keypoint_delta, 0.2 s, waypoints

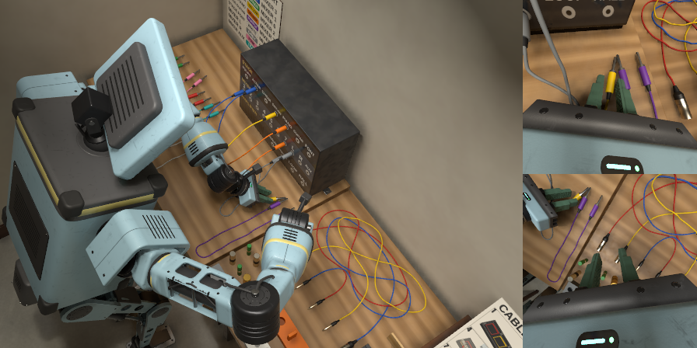R 150 1344 669, 7 93 37, 97 1 -23, 30. L 96 1495 869, 71 69 12, 15 1 -99, 21. Base. Camera 1519, 4 84 54, 100 -5 0

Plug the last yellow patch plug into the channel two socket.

R500500500504501498496501499 L500506501500500498500500498 B500500500
